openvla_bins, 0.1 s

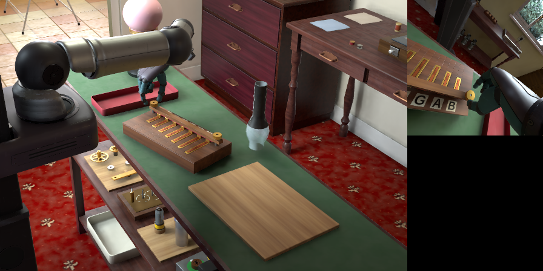R -163 -115 1856, -3 86 52, -86 25 -45, 19, tips 15 24 124, 15 71 125, 6 44 73, -10 41 64, -22 40 58. Base. Camera 940, 2 -86 -51

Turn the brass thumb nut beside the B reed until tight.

128 128 128 127 120 124 49 128 128 128 128 128 128 128 128 128 128 128 128 128 128 128 128 128 128
